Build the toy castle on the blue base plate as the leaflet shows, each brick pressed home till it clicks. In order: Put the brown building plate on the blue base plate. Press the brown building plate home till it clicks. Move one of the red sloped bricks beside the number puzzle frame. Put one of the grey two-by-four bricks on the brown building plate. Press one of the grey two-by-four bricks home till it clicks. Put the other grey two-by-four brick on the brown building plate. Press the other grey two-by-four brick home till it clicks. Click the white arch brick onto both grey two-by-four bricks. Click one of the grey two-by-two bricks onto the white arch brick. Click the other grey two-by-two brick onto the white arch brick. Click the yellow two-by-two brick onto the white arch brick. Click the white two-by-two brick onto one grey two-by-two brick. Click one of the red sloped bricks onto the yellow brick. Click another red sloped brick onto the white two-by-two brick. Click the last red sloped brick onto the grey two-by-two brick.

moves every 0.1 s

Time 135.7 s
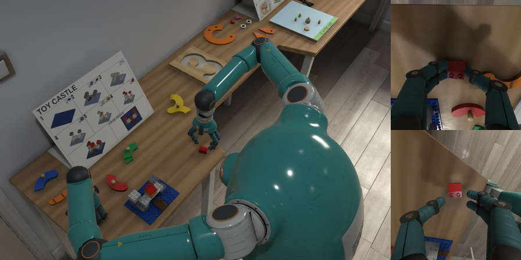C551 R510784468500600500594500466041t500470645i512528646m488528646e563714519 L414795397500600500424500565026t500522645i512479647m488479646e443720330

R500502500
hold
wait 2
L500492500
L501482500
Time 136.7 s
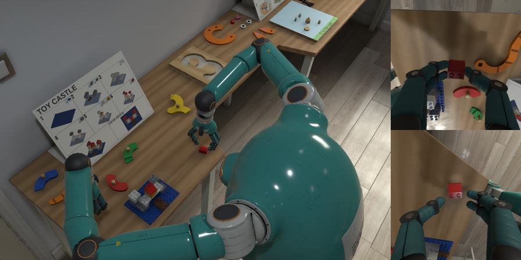C551 R510786468500600500594500466041t500470645i512528646m488528646e563714519 L418777398500600500423500564026t500522645i512479647m488479646e442712328

L539473514499498500500
L546486516499498499500
L548496517499498499500
L545501516
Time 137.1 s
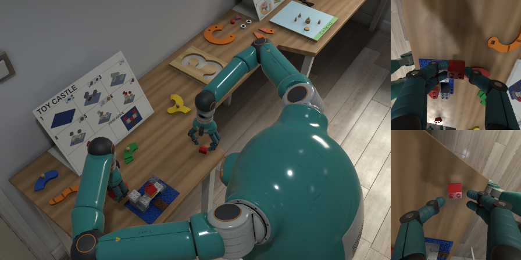C551 R510786468500600500594500466041t500470645i512528646m488528646e563714519 L436770405499600498421501561026t500522645i512479647m488479646e441710332

L537508513499499499500
L527512510
L513513505
L505511501
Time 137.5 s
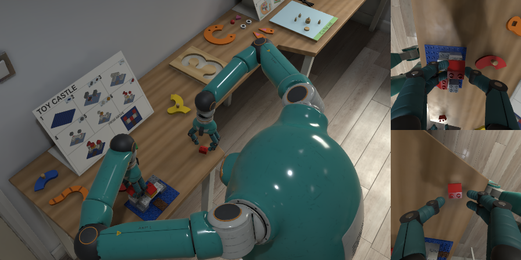C551 R510786468500600500594500466041t500470645i512528646m488528646e563714519 L448774409500600497421502561026t500522645i512479647m488479646e441713337

L500507500e500499500
Le500497500
hold
hold
